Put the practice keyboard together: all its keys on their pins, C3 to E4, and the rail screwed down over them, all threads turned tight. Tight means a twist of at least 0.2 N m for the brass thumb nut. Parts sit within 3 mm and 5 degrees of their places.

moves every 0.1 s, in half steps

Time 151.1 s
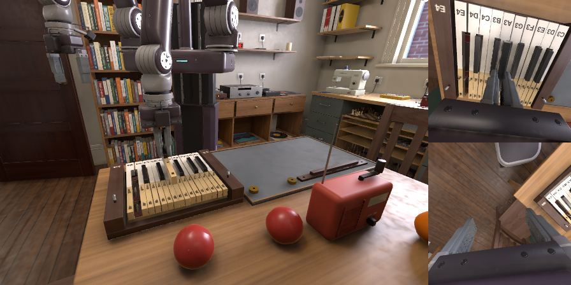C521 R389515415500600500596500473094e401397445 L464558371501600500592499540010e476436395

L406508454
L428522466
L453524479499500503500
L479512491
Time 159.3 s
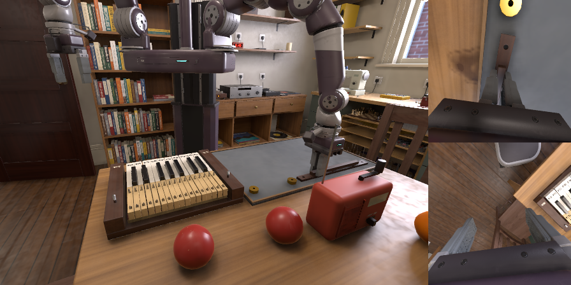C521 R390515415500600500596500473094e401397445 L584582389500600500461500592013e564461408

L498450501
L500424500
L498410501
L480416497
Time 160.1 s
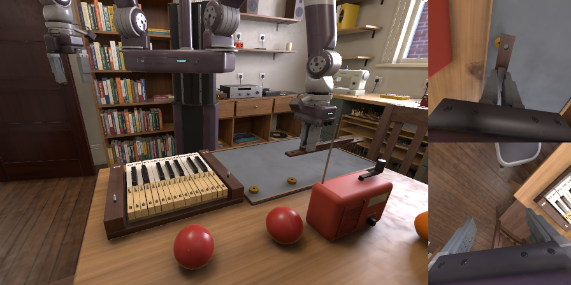C521 R390515415500600500596500473094e401397445 L570559384501600500461500592013e553437405

L394500465
L393498464
L391498465
L392498466
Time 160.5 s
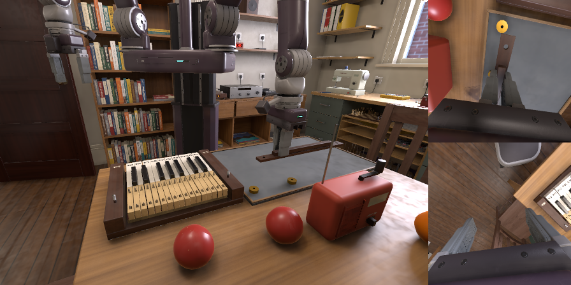C521 R390515415500600500596500473094e401397445 L545559376501600500461500592013e538436396

L392500466
L392500466
L392500466
L392498466
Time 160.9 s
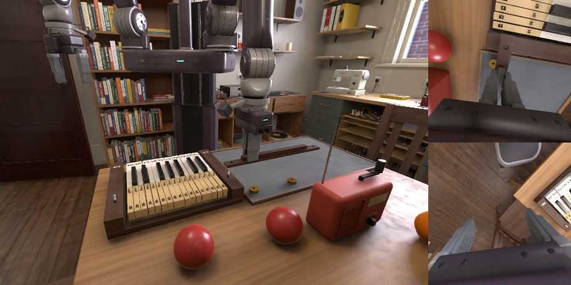C521 R390515415500600500596500473094e401397445 L522559368501600501461500592013e521436390

L393498464
L393500464
L394500465498498501500
L394500465
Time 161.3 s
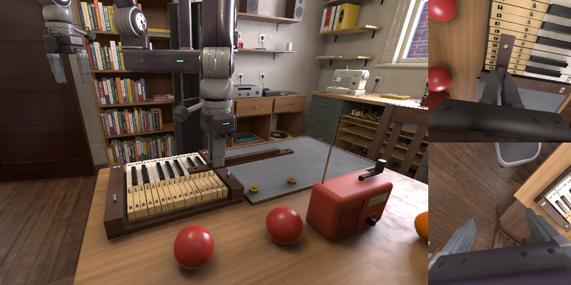C521 R390515415500600500596500473094e401397445 L500559360501600500460500592013e504438388

L394500465
L393500464
L393500464
L394500465
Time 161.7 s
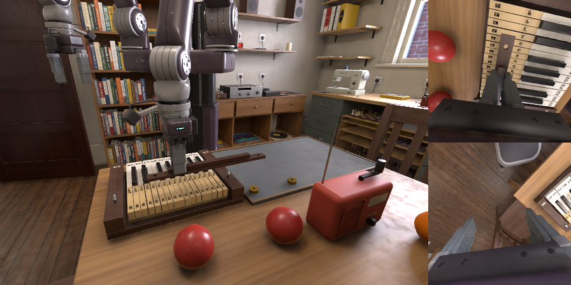C521 R389515415500600500596500473094e401397446 L477560353500600501460500592013e489442387

L396500465
L407508470500500500500
L429524476499500498500
L457526487
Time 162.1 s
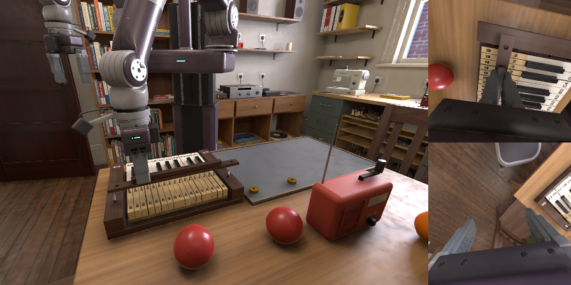C521 R389515415500600500596500473094e402397446 L460562347501600501460500592013e478451387

L481514494
hold
hold
hold
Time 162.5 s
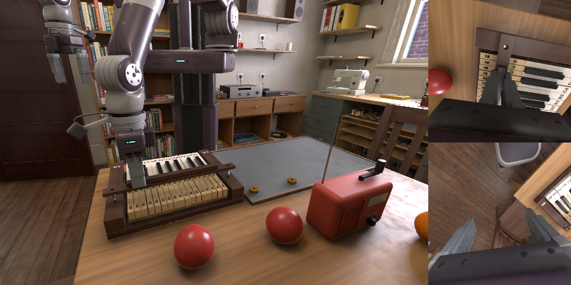C521 R389515415500600500596500473094e401397446 L458564346501600500461500592013e476454387

hold
L503502501
L503506501
L504512503
L504516503
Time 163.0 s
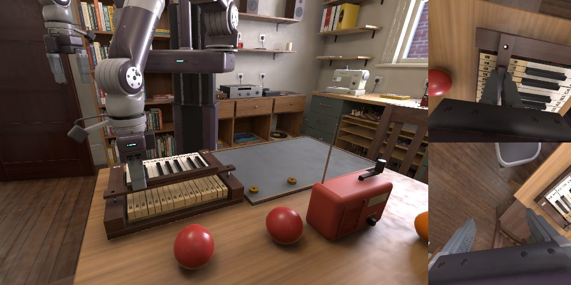C521 R389515415500600500596500473094e401397446 L458566346501600501461500592013e476455387

L503520501
L501522502
L501514502
hold
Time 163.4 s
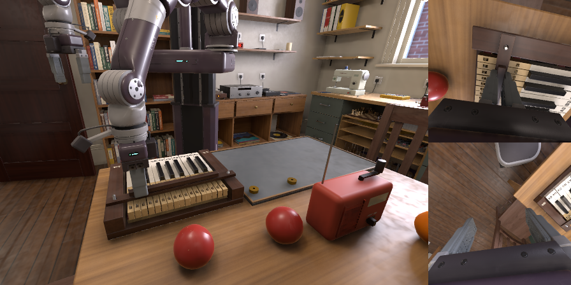C521 R389515415500600500596500473094e401397446 L458570346501600500461500592013e476459386

hold
L501498502500500500510
L501498502500500500509
hold
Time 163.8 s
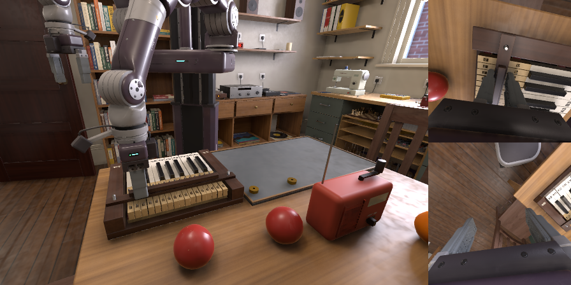C521 R389515415500600500596500473094e401397446 L458570346501600500461500592023e476459386

hold
L501494502
L506470503
L517448507498498501500
L550456517501492502500
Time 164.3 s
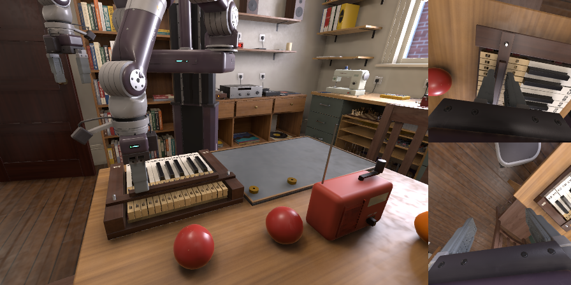C521 R389515415500600500596500473094e401397446 L460565347501600500460501592022e477453387

L581478525501488502500
L599492529500486500500
L602496530500486500500
L602498530502486499500
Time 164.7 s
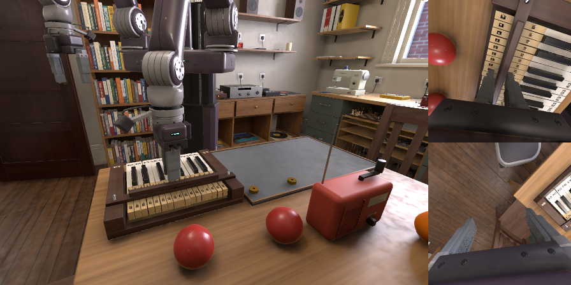C521 R390515415500600500596500473094e401397446 L479562352499600499451500587022e489445386

L602500530502484499500
L602500530502484499500
L600498531501486497500
L600498531499486498500
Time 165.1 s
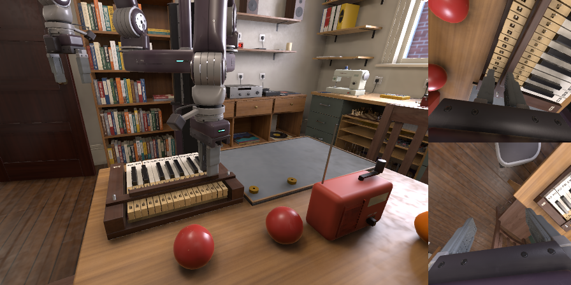C521 R390515415500600500596500473094e401397445 L498562357499600500443500582022e503441386

L600500531500484500500
L599502529502484499500
L596510528501486497500
L581534525501488497500
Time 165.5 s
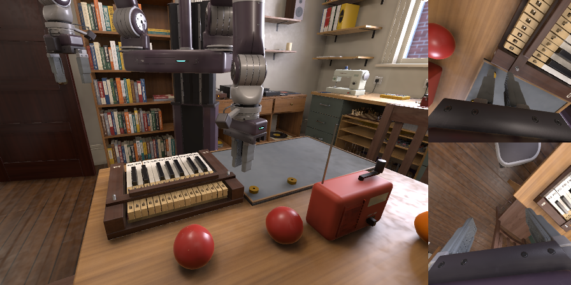C521 R390515415500600500596500473094e401397445 L521563363500600500433500574022e518441388

L559556518500488500500
L533566512500492500500
L514562506499496498500
L504538503
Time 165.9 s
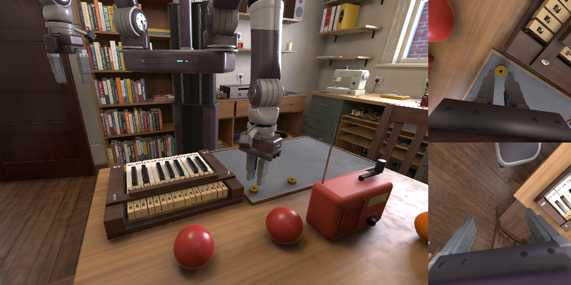C521 R390515415500600500596500473094e401397445 L530576366499600500429499570022e525453386

L499512503
hold
hold
L496506502500500500514
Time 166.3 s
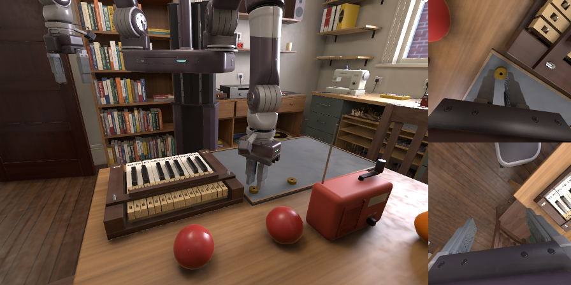C521 R390515415500600500596500473094e401397445 L530578366500600500429500570022e525454386

L495516503
L497520504
L499520503
L499512503
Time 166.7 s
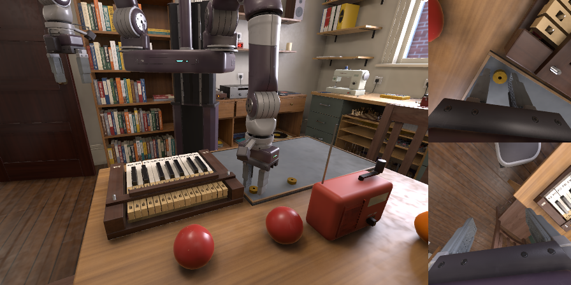C521 R390515415500600500596500473094e401397445 L529582366500600500429500570036e525458386

hold
hold
L499498503499500498495
hold
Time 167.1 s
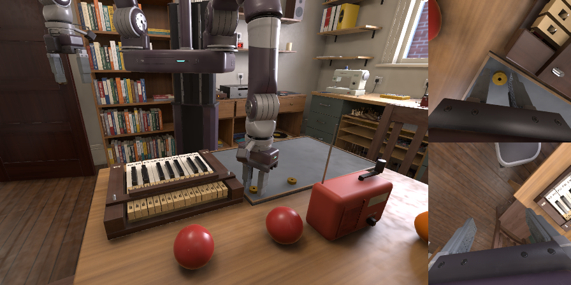C521 R390515415500600500596500473094e401397445 L529582366500600500429500570031e525459386

L498498501500500500495
hold
L501498502500500500495
hold
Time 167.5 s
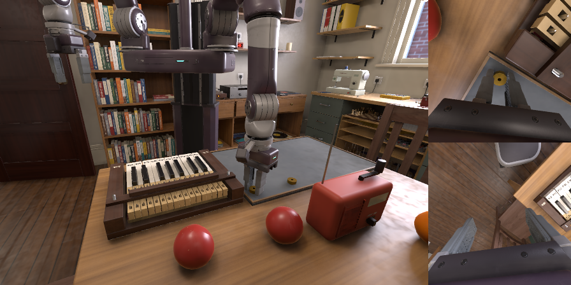C521 R390515415500600500596500473094e401397445 L529582366500600500429500570024e525459386

L499492503
L498464501
L500434500500500500495
L496412502
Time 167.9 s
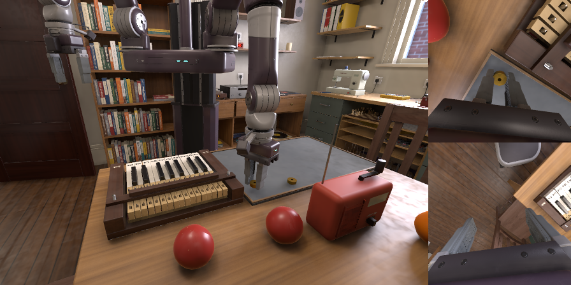C521 R390515415500600500596500473094e401397445 L529576366500600500429500570024e524452387

L487406505500498500500
L456422507500492500500
L426448510503486501500
L414474509503482501500
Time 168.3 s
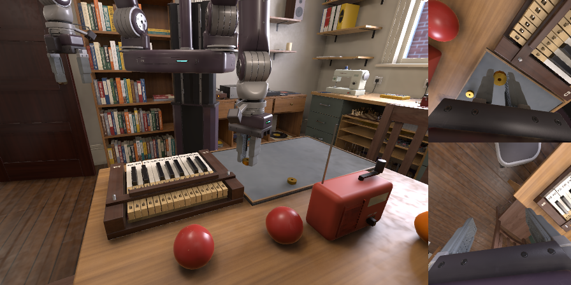C521 R390515415500600500596500473094e401397445 L521560367501600500425501566024e517437390

L421492508501484502500
L450500508
L480500506500496500500
hold
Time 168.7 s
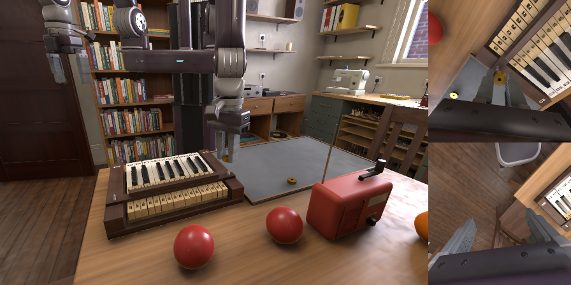C521 R389515415500600500596500473094e401397445 L509559368501600500420500560024e509436390

hold
L501498502
L501500502
L503510501
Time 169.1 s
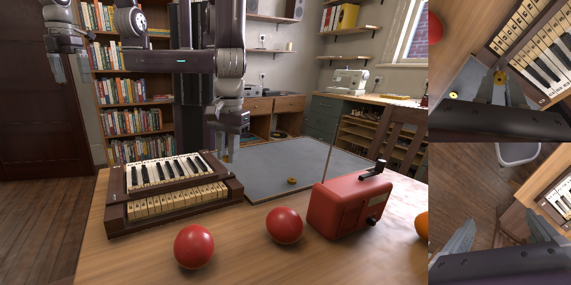C521 R390515415500600500596500473094e401397445 L510560368501600500420500560024e509436390

L506522499
L506526499
L504522498498500501500
L500518500
